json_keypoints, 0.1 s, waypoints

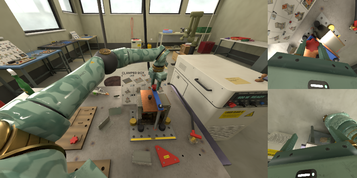R 266 -480 251, -1 0 -100, -91 42 1, 110. L 630 195 266, 0 0 -100, -44 -90 0, 40. Base. Head 33 37. Camera 149 47 612, 67 44 -60, 55 -84 0
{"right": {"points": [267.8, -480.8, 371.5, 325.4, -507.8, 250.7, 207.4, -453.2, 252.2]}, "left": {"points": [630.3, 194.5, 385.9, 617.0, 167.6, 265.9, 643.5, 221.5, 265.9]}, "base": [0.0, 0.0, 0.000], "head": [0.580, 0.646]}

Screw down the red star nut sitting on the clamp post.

{"right": {"points": [267.0, -479.7, 371.9, 325.7, -506.5, 251.7, 207.1, -453.3, 252.2]}, "left": {"points": [631.3, 195.0, 385.6, 608.3, 184.6, 265.6, 654.1, 205.6, 265.6]}, "base": [-0.1, 0.5, -0.001]}
